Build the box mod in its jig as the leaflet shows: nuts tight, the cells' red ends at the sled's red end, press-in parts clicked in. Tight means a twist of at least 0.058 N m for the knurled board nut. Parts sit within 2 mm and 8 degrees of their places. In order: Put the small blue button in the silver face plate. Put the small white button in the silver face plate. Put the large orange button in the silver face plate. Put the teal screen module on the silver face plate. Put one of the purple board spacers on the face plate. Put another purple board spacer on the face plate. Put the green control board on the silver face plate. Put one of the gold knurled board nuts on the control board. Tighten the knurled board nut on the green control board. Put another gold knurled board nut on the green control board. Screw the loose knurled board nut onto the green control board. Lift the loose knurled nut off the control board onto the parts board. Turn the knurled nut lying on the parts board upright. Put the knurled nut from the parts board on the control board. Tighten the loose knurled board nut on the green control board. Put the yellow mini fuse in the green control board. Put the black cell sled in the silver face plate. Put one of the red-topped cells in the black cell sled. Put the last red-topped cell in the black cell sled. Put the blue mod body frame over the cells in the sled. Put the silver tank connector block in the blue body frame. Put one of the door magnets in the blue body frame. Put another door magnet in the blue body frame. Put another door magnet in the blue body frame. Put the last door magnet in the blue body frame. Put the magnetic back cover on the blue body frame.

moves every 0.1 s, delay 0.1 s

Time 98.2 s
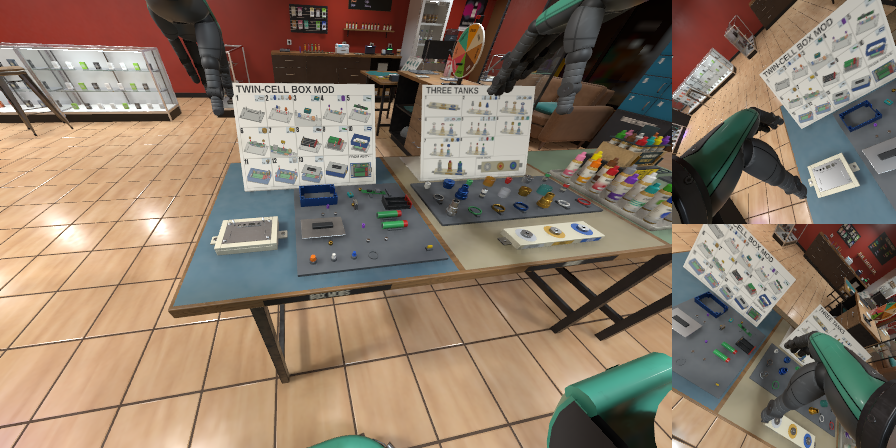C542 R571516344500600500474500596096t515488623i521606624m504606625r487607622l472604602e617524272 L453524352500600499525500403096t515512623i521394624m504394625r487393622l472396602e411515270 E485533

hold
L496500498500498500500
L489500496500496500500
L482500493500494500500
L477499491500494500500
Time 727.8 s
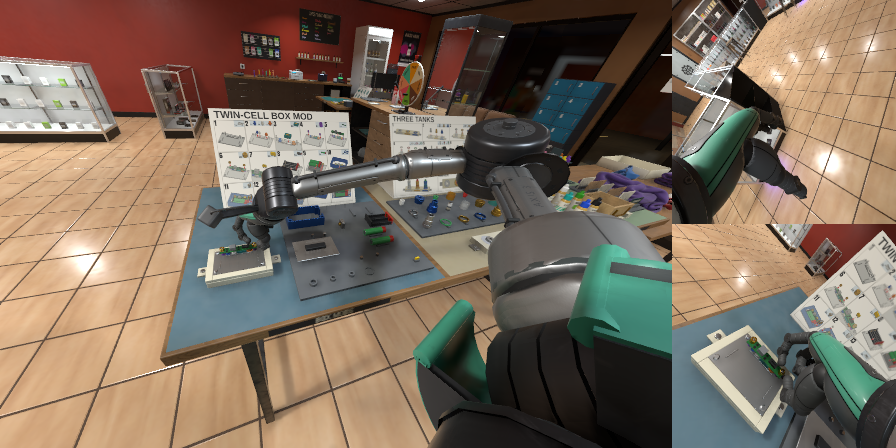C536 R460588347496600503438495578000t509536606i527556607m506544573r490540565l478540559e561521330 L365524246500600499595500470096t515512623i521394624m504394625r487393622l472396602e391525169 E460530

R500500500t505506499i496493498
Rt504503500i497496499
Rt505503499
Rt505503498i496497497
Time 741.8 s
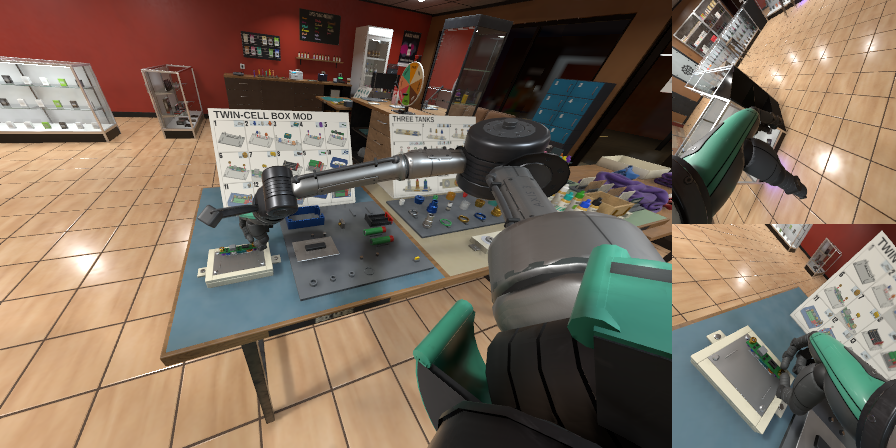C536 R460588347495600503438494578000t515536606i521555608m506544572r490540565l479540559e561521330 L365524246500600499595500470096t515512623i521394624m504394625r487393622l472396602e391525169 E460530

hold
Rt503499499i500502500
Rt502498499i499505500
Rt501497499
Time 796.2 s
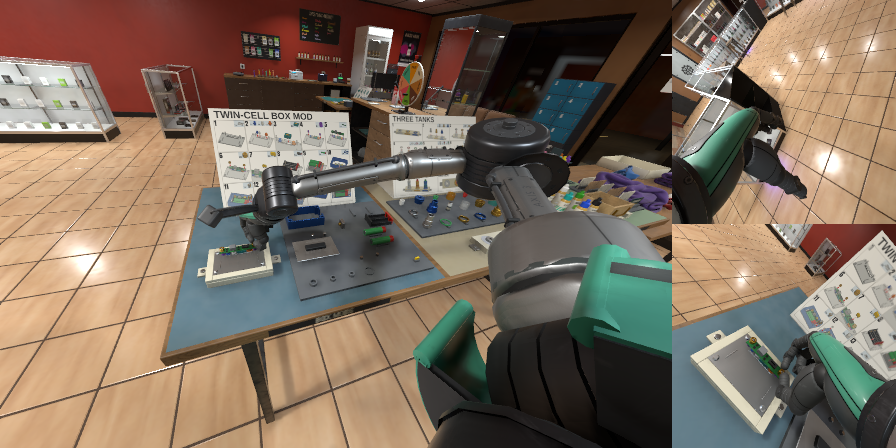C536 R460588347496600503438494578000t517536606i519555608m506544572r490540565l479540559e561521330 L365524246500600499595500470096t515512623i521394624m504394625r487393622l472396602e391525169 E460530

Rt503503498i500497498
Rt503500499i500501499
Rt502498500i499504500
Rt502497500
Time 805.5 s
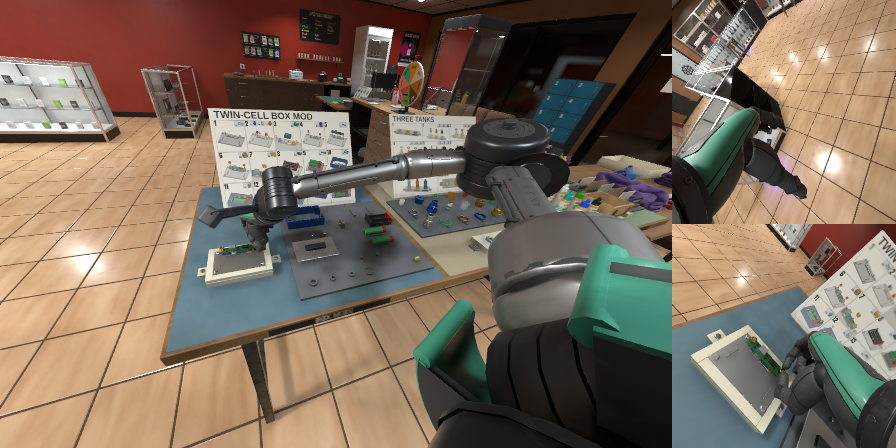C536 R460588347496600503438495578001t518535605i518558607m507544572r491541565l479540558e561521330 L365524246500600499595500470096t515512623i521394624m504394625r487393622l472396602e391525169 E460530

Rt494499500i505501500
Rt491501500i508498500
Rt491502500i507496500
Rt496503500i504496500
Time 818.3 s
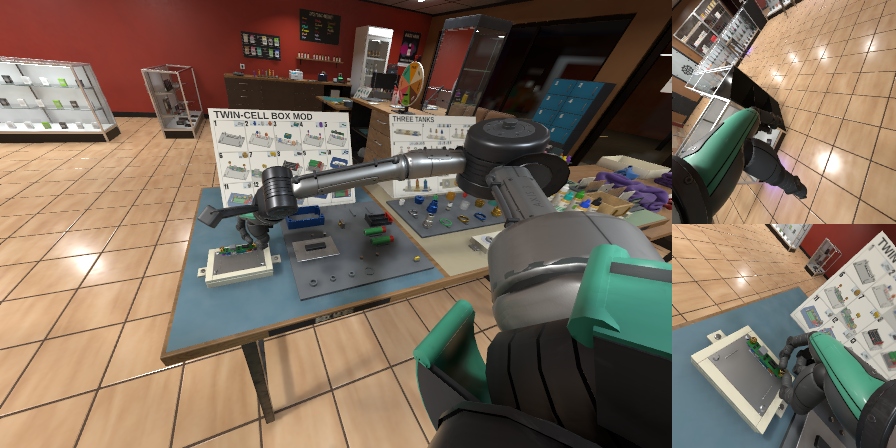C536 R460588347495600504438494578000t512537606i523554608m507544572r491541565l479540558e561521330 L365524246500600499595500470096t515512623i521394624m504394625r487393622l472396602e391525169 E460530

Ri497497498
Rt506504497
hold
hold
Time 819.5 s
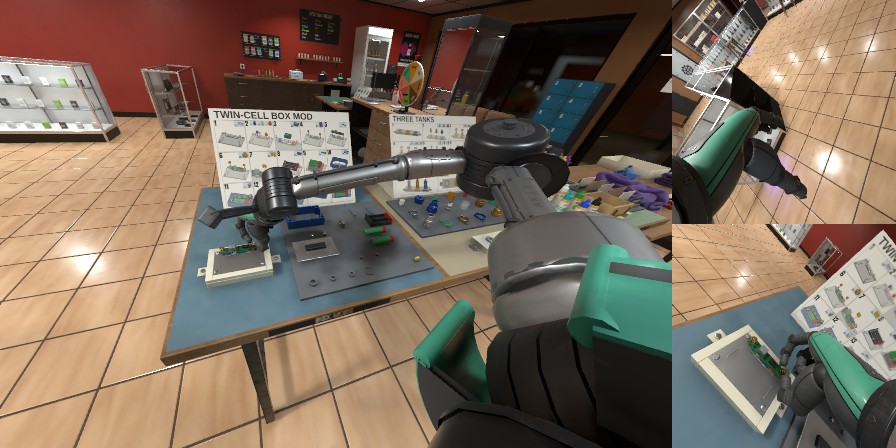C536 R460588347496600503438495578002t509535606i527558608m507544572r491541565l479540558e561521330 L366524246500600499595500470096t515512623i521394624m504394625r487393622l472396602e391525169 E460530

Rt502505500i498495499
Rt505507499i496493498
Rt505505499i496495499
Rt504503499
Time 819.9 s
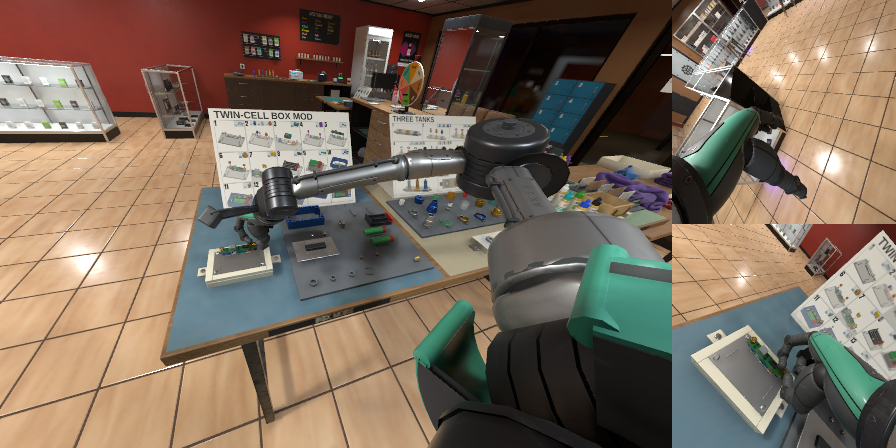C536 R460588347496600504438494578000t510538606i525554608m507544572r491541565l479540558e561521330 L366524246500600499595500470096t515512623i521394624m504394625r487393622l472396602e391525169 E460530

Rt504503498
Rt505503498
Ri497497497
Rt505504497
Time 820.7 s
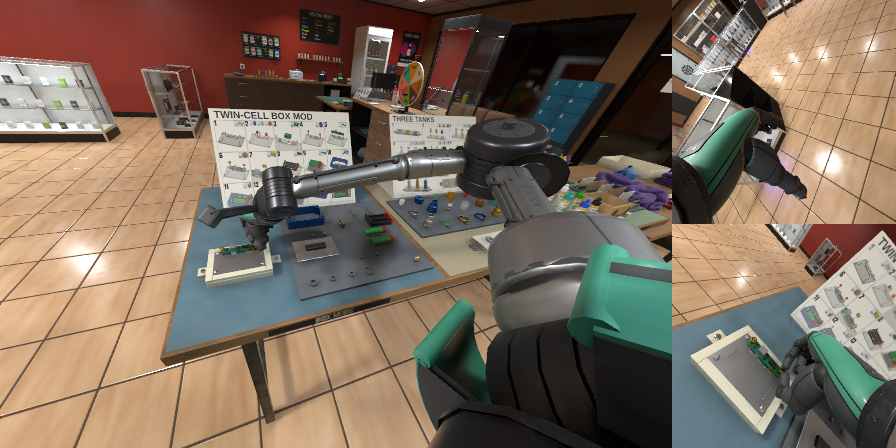C536 R460588347496600504438494578000t516536606i519556608m507544572r491541565l479540558e561521330 L366524246500600499595500470096t515512623i521394624m504394625r487393622l472396602e391525169 E460530

Rt502498499i499503500
Rt502497499i499505500
Rt499497500i501504500
Rt495499500i505502500
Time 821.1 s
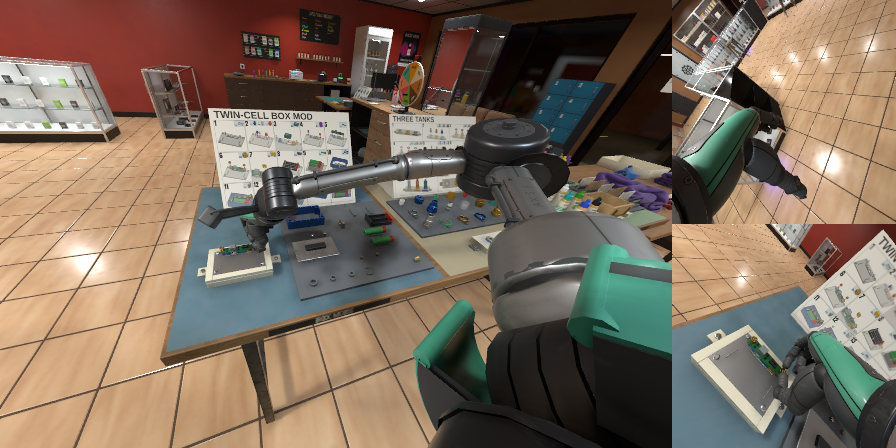C536 R460588347496600503438495578003t518534605i518559608m507544572r491541565l479540558e561521330 L365524246500600499595500470096t515512623i521394624m504394625r487393622l472396602e391525169 E460530

Rt492501500i508498500
Rt491502500i508496500
Rt494503500
Rt499504500i499495499
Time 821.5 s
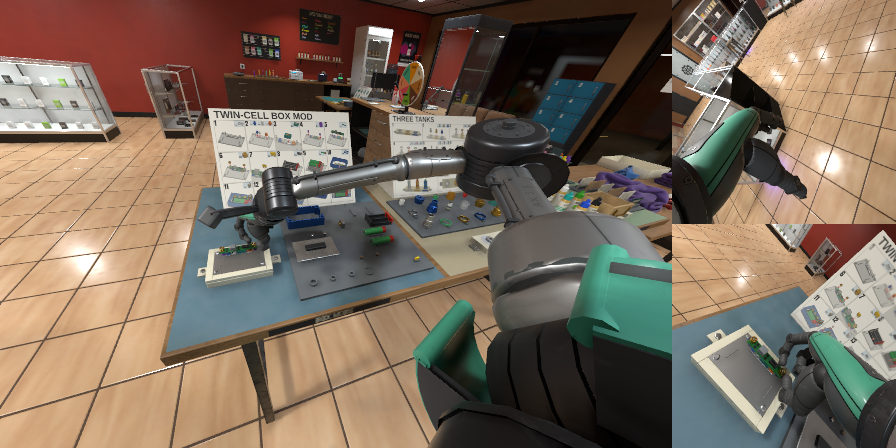C536 R460588347496600503438495578000t509535605i528557608m507544572r491541565l479540558e561521330 L365524246500600499595500470096t515512623i521394624m504394625r487393622l472396602e391525169 E460530

Rt504506499i496494498
Rt505506499i495493498
Rt504503499i497496499
Rt504503499
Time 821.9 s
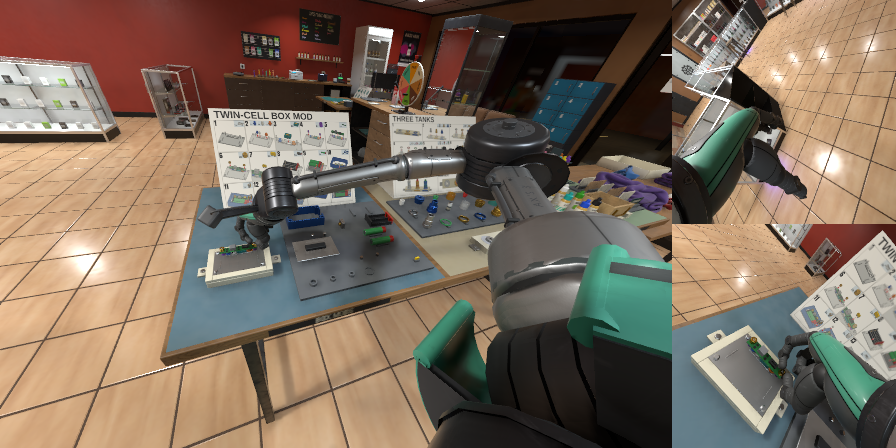C536 R460588347495600504438494578000t510538606i525554608m507544572r491541565l479540558e561521330 L366524246500600499595500470096t515512623i521394624m504394625r487393622l472396602e391525169 E460530

Rt505503498i498497498
Rt505503498i497497498
Rt506503498
Ri497497498
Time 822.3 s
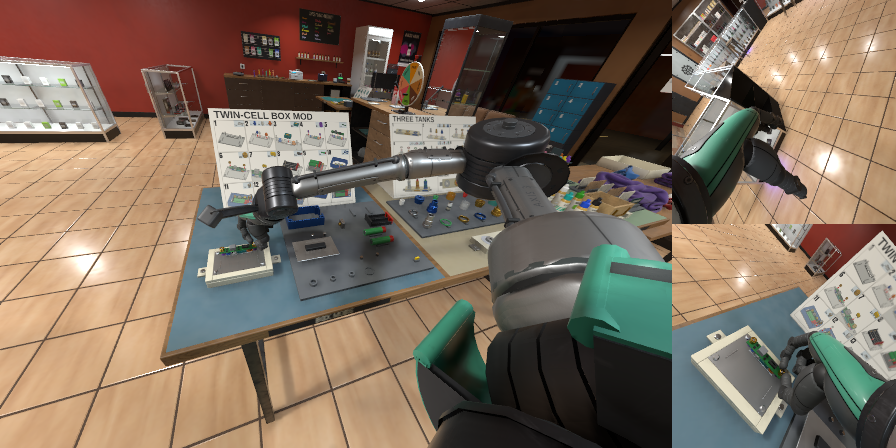C536 R460588347495600504438494578000t513537606i522555608m507544572r491541565l479540558e561521330 L365524246500600499595500470096t515512623i521394624m504394625r487393622l472396602e391525169 E460530

Rt506504498
hold
hold
Rt502499499i499502499
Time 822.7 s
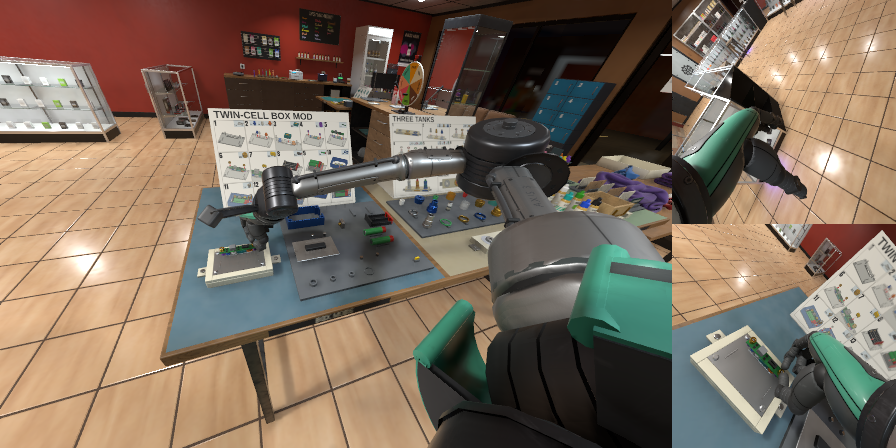C536 R460588347496600504438494578000t517536606i520556608m507544572r491541565l479540558e561521330 L366524246500600499595500470096t515512623i521394624m504394625r487393622l472396602e391525169 E460530

Rt502497499i499505500
Rt500497500i499505500
Rt496498500i502503500
Rt492500500i506499500
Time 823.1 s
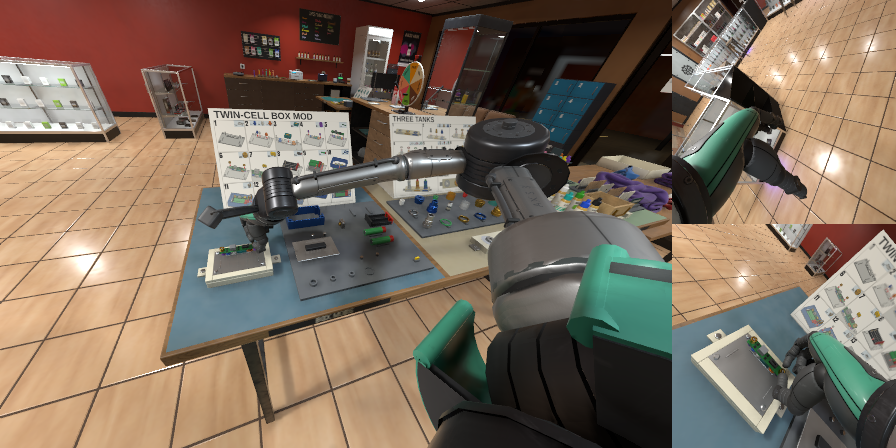C536 R460588347496600503438495578004t518534606i519560608m507544572r491541565l479540558e561521330 L365524246500600499595500470096t515512623i521394624m504394625r487393622l472396602e391525169 E460530

Rt491501500i509497500
Rt493502500i506496500
Rt498503500i502495499
Rt502506499i497494498
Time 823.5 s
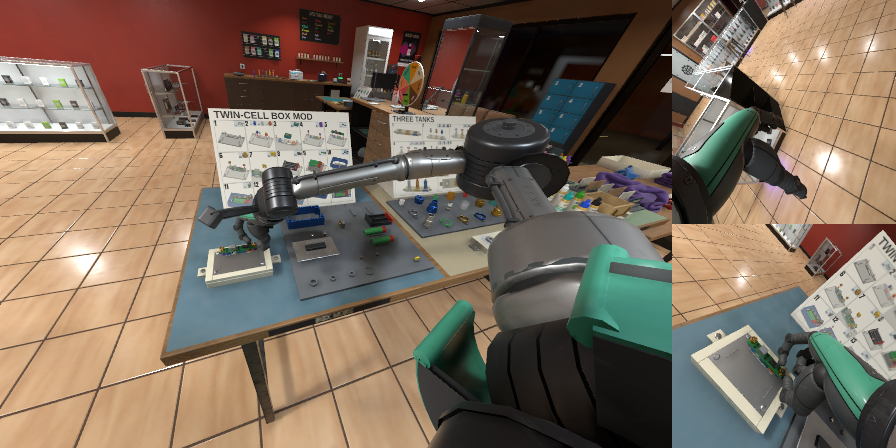C536 R460588347496600503438495578000t509535606i527556607m507544572r491541565l479540558e561521330 L365524246500600499595500470096t515512623i521394624m504394625r487393622l472396602e391525169 E460530

Rt505507499i496493498
Rt505505499
Rt504503499i497496499
Rt505503498i497497498
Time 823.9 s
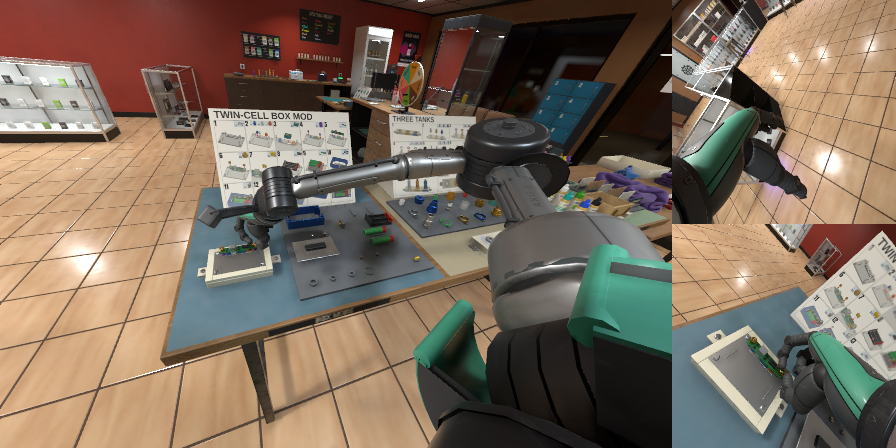C536 R460588347495600504438494578000t511538606i525553608m507544572r491541565l479540558e561521330 L366524246500600499595500470096t515512623i521394624m504394625r487393622l472396602e391525169 E460530

Ri496497498
Rt505503498
Rt505504498i497497498
Rt505504498
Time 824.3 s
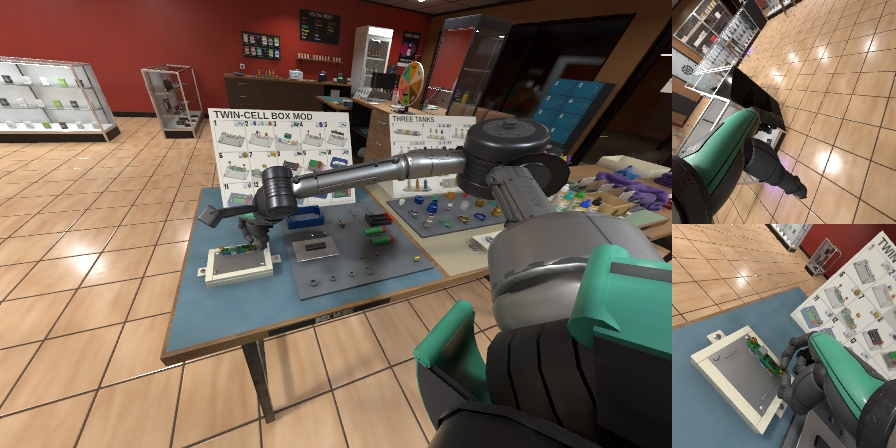C536 R460588347495600504438494578000t514537606i521555608m507544572r491541565l479540558e561521330 L366524246500600499595500470096t515512623i521394624m504394625r487393622l472396602e391525169 E460530

Rt505504498i498496498
hold
Rt503499499i499501499
Rt502498499i499504499
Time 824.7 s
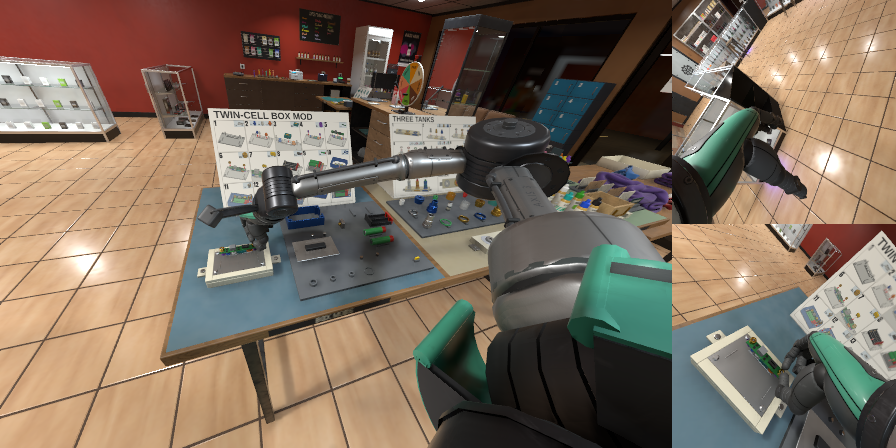C536 R460588347495600504438494578000t517536606i519556608m507544572r491541565l479540558e561521330 L366524246500600499595500470096t515512623i521394624m504394625r487393622l472396602e391525169 E460530

Rt502497499i500505499
Rt498497500i501504500
Rt494499500i505501500
Rt491501501i508498501
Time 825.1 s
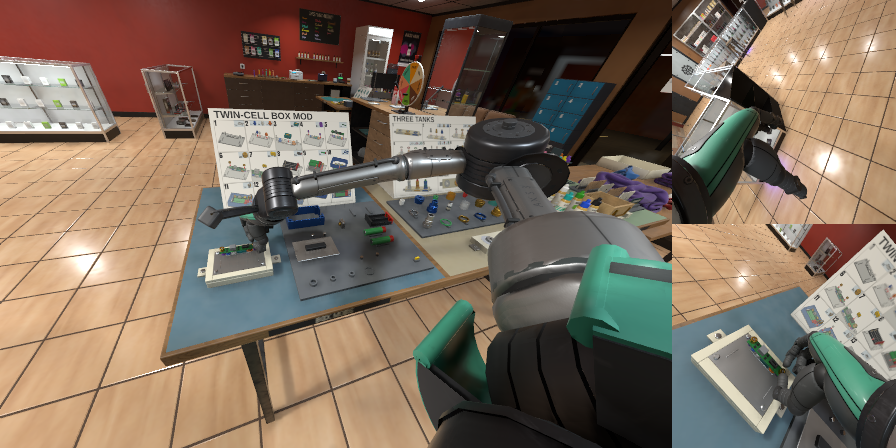C536 R460588347496600503438495578004t516533605i520560607m507544572r491541565l479540558e561521330 L366524246500600499595500470096t515512623i521394624m504394625r487393622l472396602e391525169 E460530

Rt491502500i507496500
Rt496503500i504495500
Rt501505499i499494499
Rt504507499i496494499
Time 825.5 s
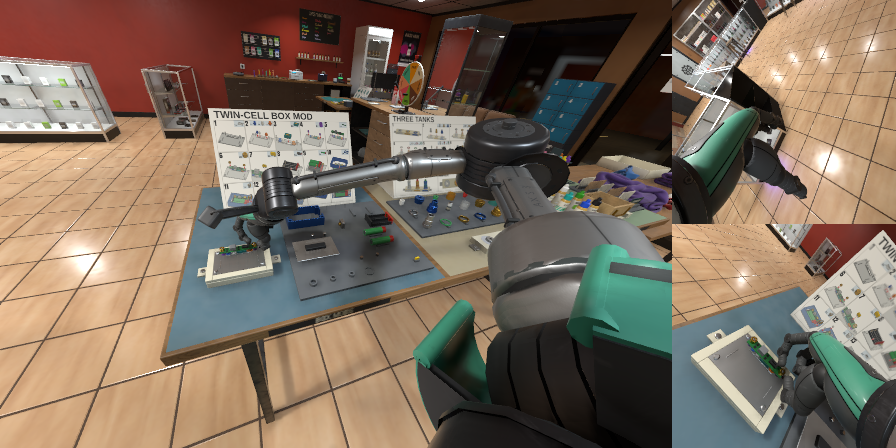C536 R460588347496600503438495578000t509536605i527555607m507544572r491541565l479540558e561521330 L365524246500600499595500470096t515512623i521394624m504394625r487393622l472396602e391525169 E460530

Rt505505499i496495498
hold
hold
Rt504503498i497497498
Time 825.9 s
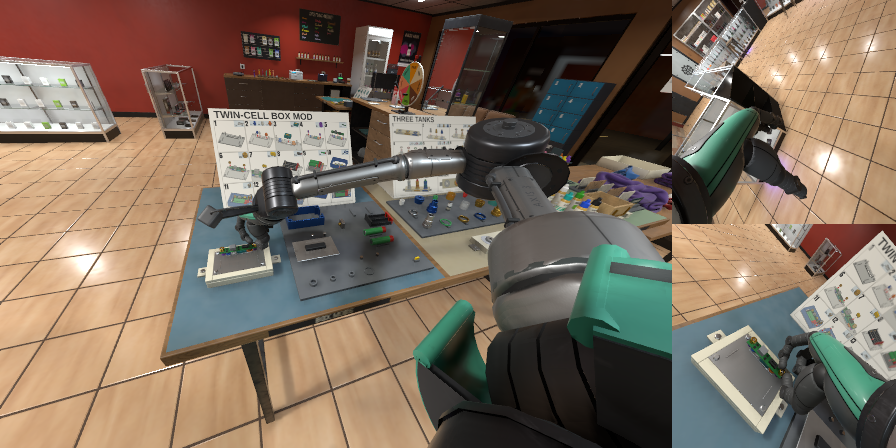C536 R460588347496600504438494578000t511538606i525554608m507544572r491541565l479540558e561521330 L366524246500600499595500470096t515512623i521394624m504394625r487393622l472396602e391525169 E460530

Rt505503498
Rt506503498i496497498
Rt506503498
Rt506504498i498496498
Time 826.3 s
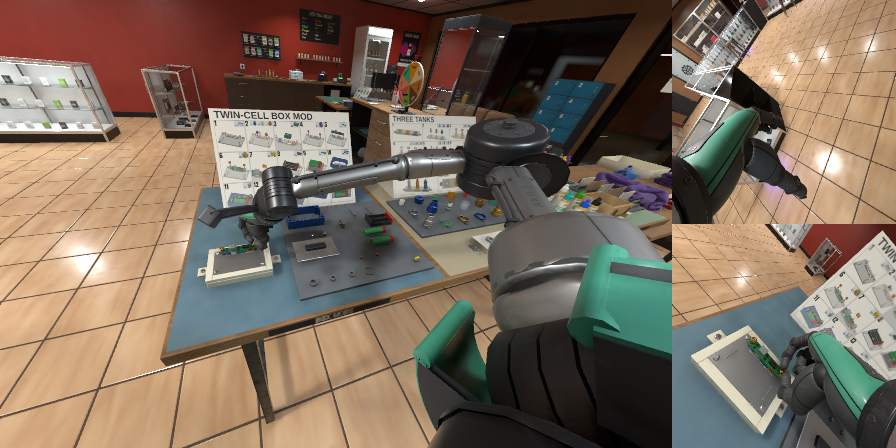C536 R460588347496600504438494578000t515536606i520556608m507544572r491541565l479540558e561521330 L365524246500600499595500470096t515512623i521394624m504394625r487393622l472396602e391525169 E460530

hold
Rt502500500i499500500
Rt501499499i499503499
Rt502497499i499505499
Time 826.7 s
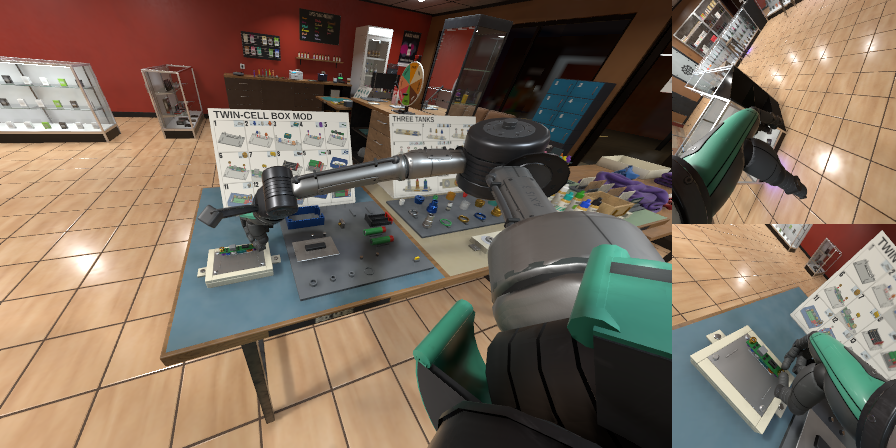C536 R460588347496600503438494578000t518536606i519556608m507544572r491541565l479540558e561521330 L365524246500600499595500470096t515512623i521394624m504394625r487393622l472396602e391525169 E460530

Rt500497500i500504500
Rt496498500i504502500
Rt492500500i507499500
Rt490502500i508497500
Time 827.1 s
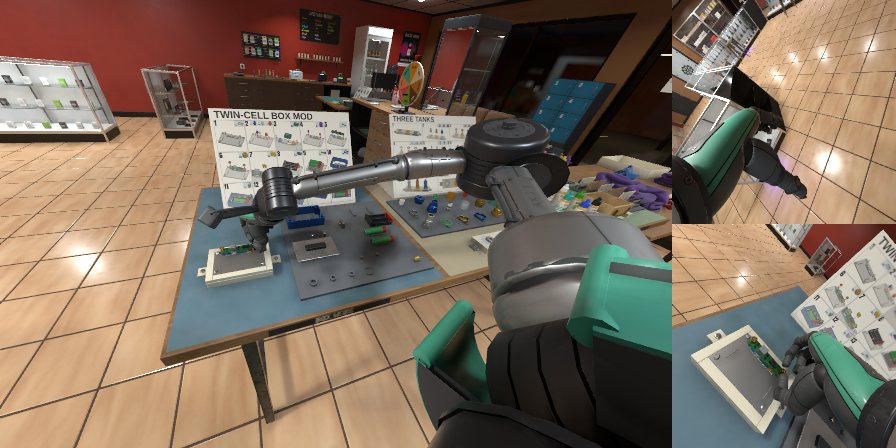C536 R460588347496600503438495578004t516533605i521560607m507544572r491541565l479540558e561521330 L366524246500600499595500470096t515512623i521394624m504394625r487393622l472396602e391525169 E460530

Rt493503500i505496500
Rt499504500i501495499
Rt503506499i497494498
Rt505506499i496493498
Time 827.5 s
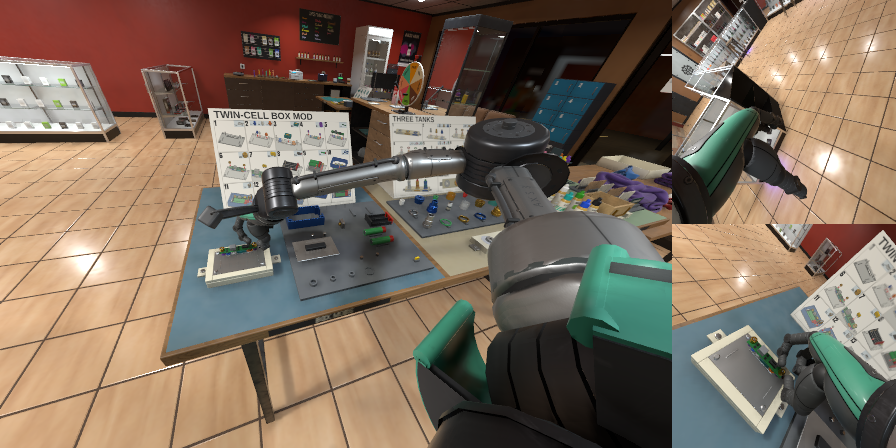C536 R460588347496600503438495578000t509537605i527555607m507544572r491541565l479540558e561521330 L366524246500600499595500470096t515512623i521394624m504394625r487393622l472396602e391525169 E460530

Ri497496499
Rt504503499
Rt505503498i497497498
Rt506503498i497497498
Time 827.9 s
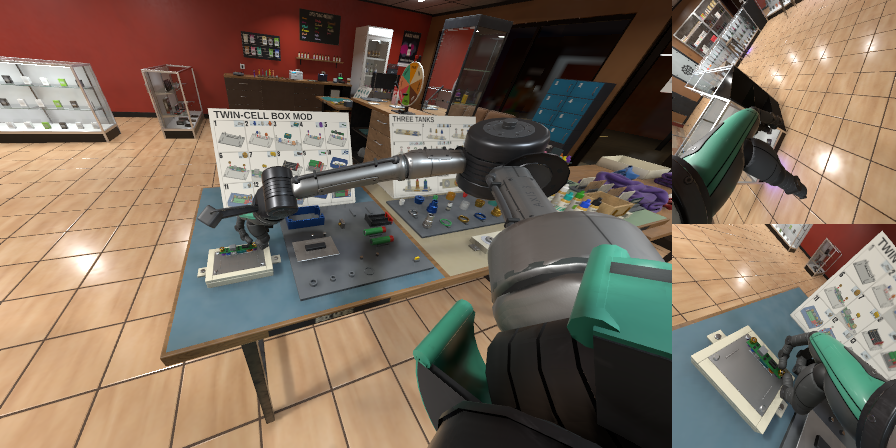C536 R460588347495600504438494578000t511538606i524554608m507544572r491541565l479540558e561521330 L365524246500600499595500470096t515512623i521394624m504394625r487393622l472396602e391525169 E460530

Rt506503498i496497498
Rt505503498
Rt505504498i497496498
Rt505504498
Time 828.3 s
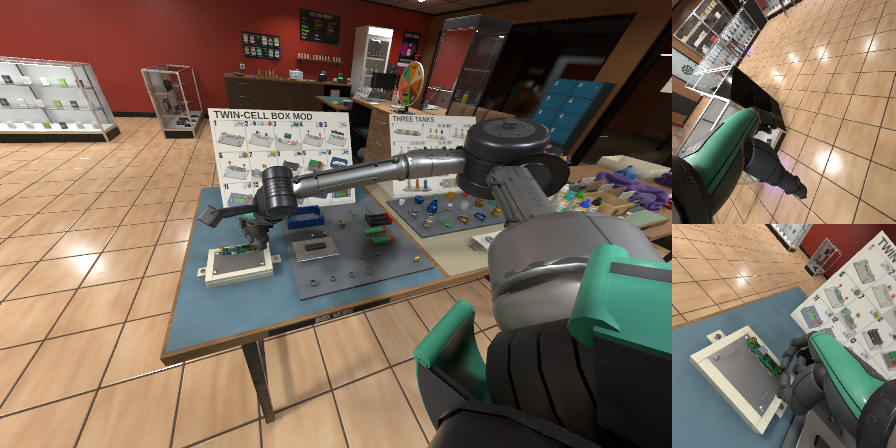C536 R460588347495600504438494578000t515536606i521555608m507544572r491541565l479540558e561521330 L365524246500600499595500470096t515512623i521394624m504394625r487393622l472396602e391525169 E460530

Ri499496498
Rt503499500i500501500
Rt502498499i499505500
Rt501497499
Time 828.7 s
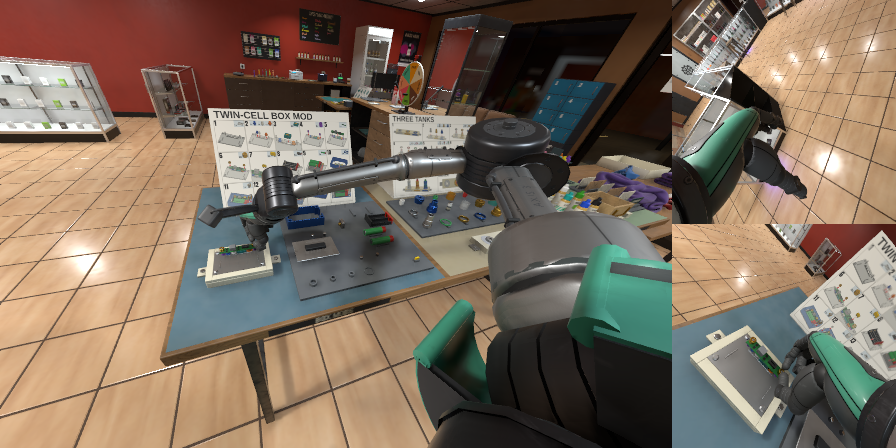C536 R460588347496600503438495578000t518536606i519557608m507544572r491541565l479540558e561521330 L365524246500600499595500470096t515512623i521394624m504394625r487393622l472396602e391525169 E460530

Rt498498500i502504500
Rt493499500i506500500
Rt491501500i509497499
Rt492502500i507496500
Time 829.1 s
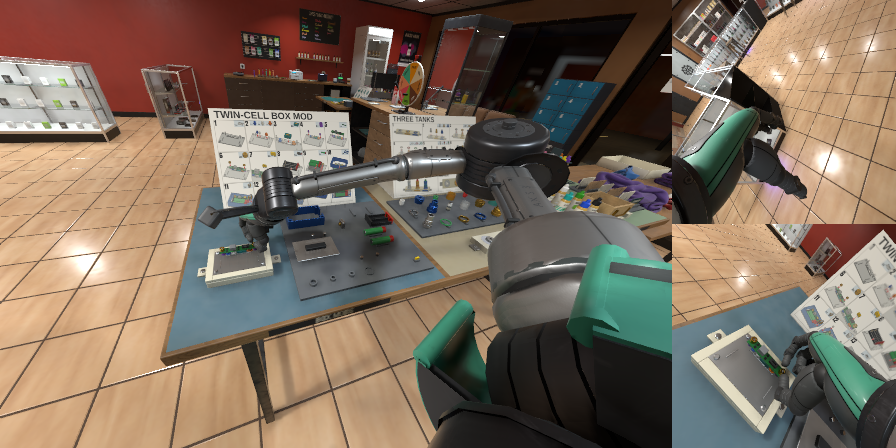C536 R460588347496600503438495578004t514534606i523560608m507544572r491541565l479540558e561521330 L366524246500600499595500470096t515512623i521394624m504394625r487393622l472396602e391525169 E460530

Rt497503500i503495499
Rt501505499i498494499
Rt504507499i495493498
Rt505505499
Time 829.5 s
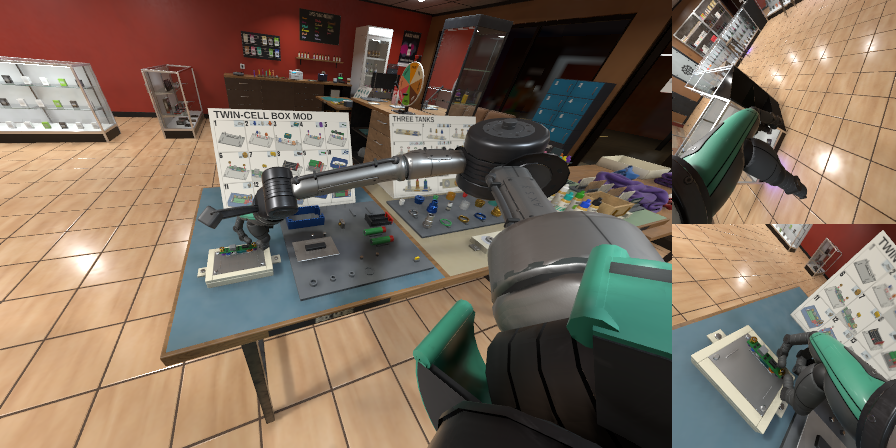C536 R460588347496600503438495578000t510538605i526553607m507544572r491541565l479540558e561521330 L366524246500600499595500470096t515512623i521394624m504394625r487393622l472396602e391525169 E460530

Ri497497499
hold
Rt505503498
Rt505503498i497497498
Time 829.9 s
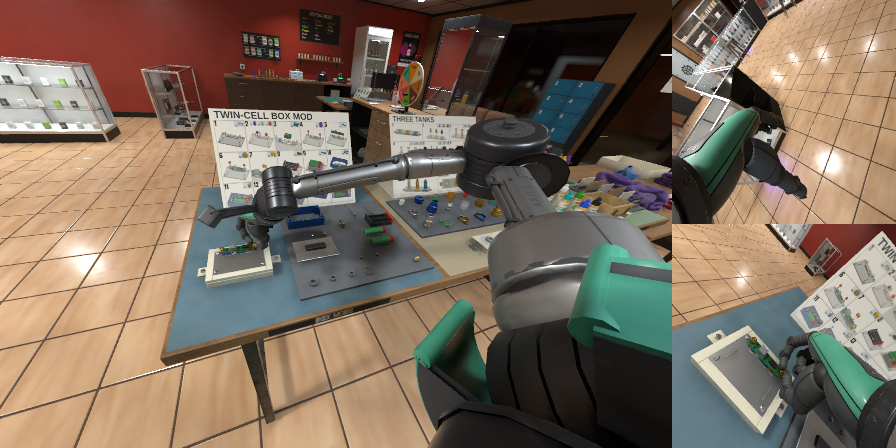C536 R460588347495600504438494578000t511538606i524554608m507544572r491541565l479540558e561521330 L365524246500600499595500470096t515512623i521394624m504394625r487393622l472396602e391525169 E460530

Rt506503498
Rt506504497i497497497
Ri498496497
Rt504504498
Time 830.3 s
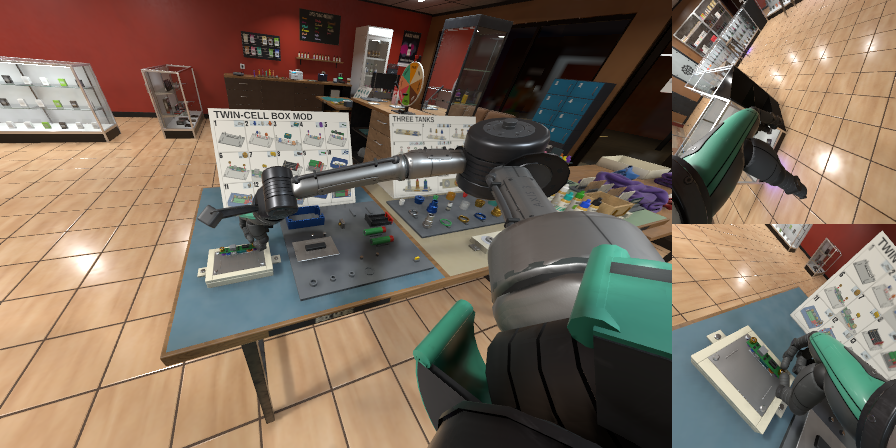C536 R460588347496600503438495578000t517536606i520556608m507544572r491541565l479540558e561521330 L366524246500600499595500470096t515512623i521394624m504394625r487393622l472396602e391525169 E460530

Rt502499500i499500500
Rt501498500i499503500
Rt501497500i499505500
Rt499498500i501504500
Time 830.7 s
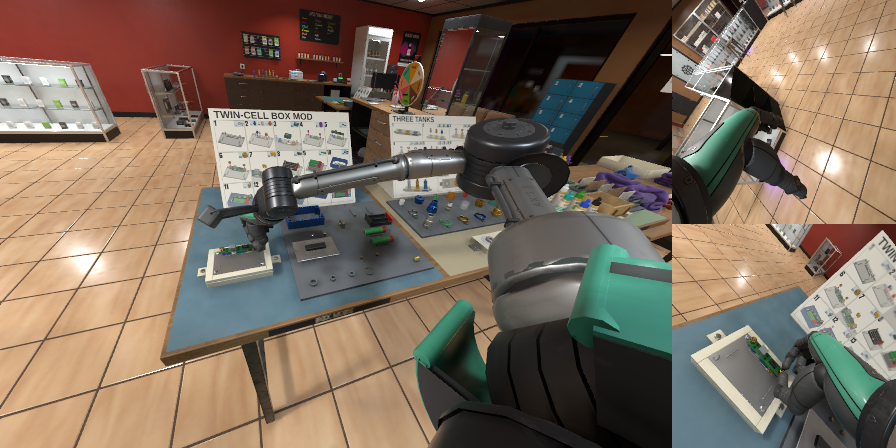C536 R460588347496600503438495578001t518535606i518557608m507544572r491541565l479540558e561521330 L365524246500600499595500470096t515512623i521394624m504394625r487393622l472396602e391525169 E460530

Rt495499500i504502500
Rt492501500i508498500
Rt491502500i508497500
Ri505496500
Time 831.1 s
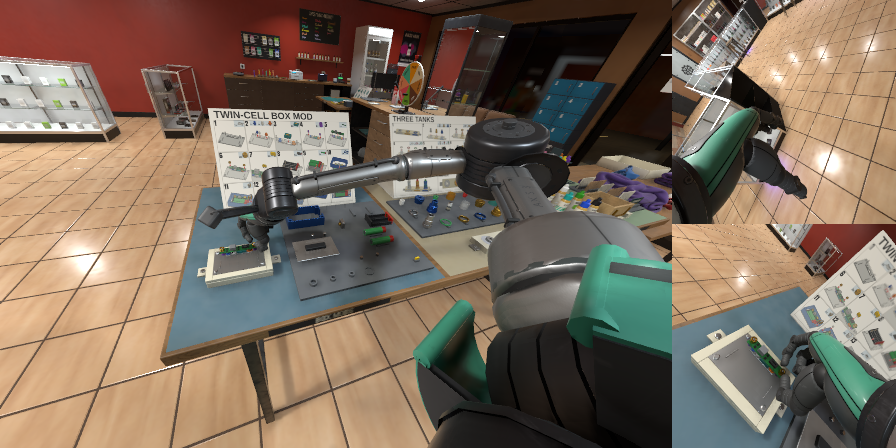C536 R460588347496600503438495578002t511535606i526558608m507544572r491541565l479540558e561521330 L366524246500600499595500470096t515512623i521394624m504394625r487393622l472396602e391525169 E460530

Rt500504500i500495499
Rt503506499i496493498
Rt505507499i496493498
Rt504504499i497496499
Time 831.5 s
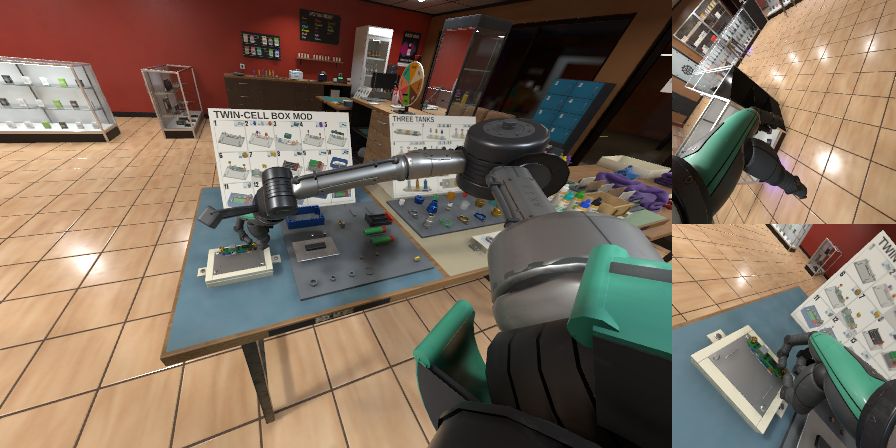C536 R460588347496600503438494578000t510538606i525553607m507544572r491541565l479540558e561521330 L366524246500600499595500470096t515512623i521394624m504394625r487393622l472396602e391525169 E460530

Ri497497498
Rt505503498
Ri497497497
Rt506503497i497497497
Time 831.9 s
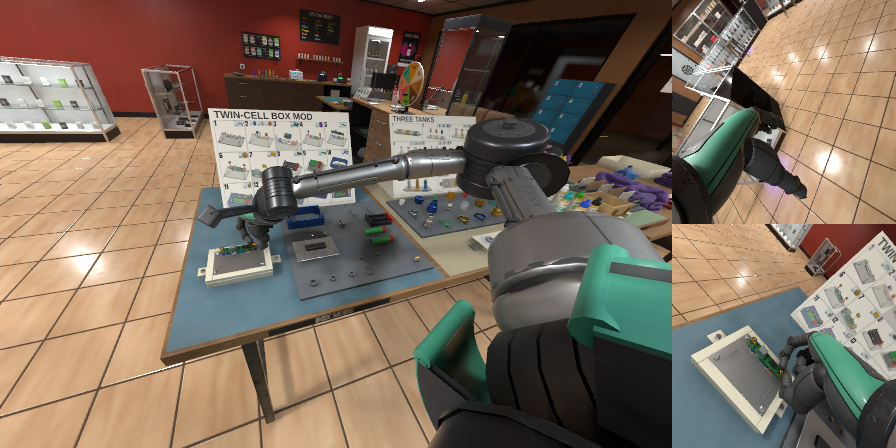C536 R460588347496600504438494578000t512537607i523555608m507544572r491541565l479540558e561521330 L365524246500600499595500470096t515512623i521394624m504394625r487393622l472396602e391525169 E460530

Ri497497497
Rt505504498i497496498
Rt505504498
hold
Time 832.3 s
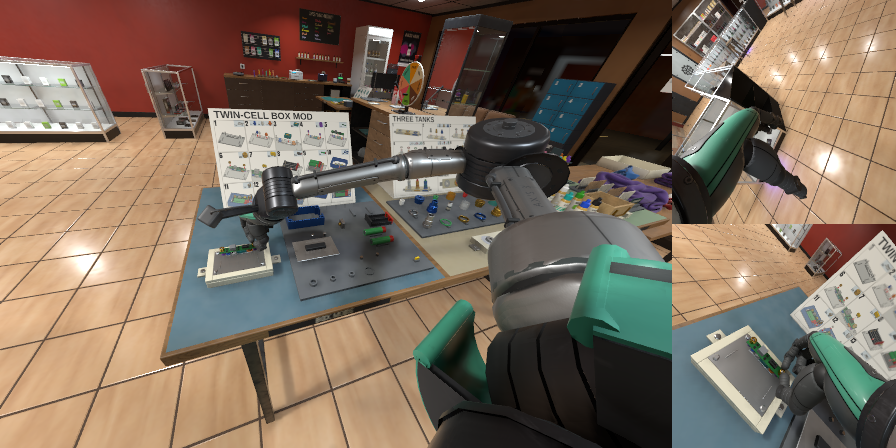C536 R460588347496600503438494578000t517536606i519556608m507544572r491541565l479540558e561521330 L365524246500600499595500470096t515512623i521394624m504394625r487393622l472396602e391525169 E460530

Rt502499499i500502500
Rt501497499i499505500
Ri500505500
Rt497498500i503503500
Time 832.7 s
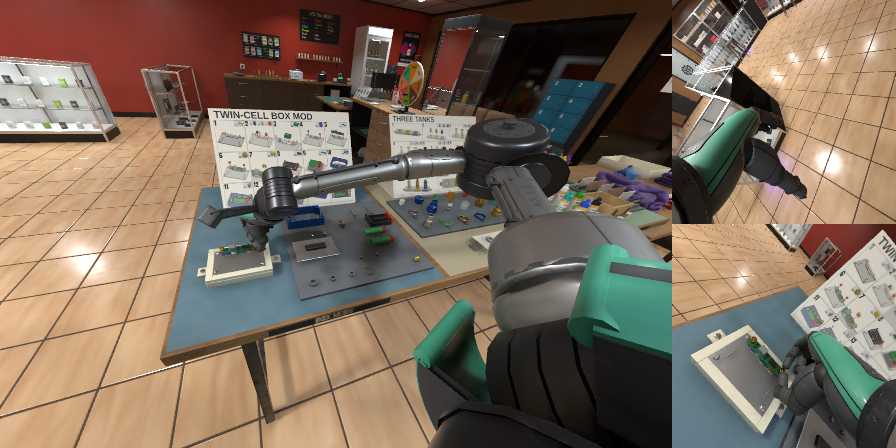C536 R460588347496600503438495578002t518535605i518559608m507544572r491541565l479540558e561521330 L365524246500600499595500470096t515512623i521394624m504394625r487393622l472396602e391525169 E460530

Rt493500501i507499500
Rt490501501i508497500
Rt493502500i506496500
Rt497504499i501495499
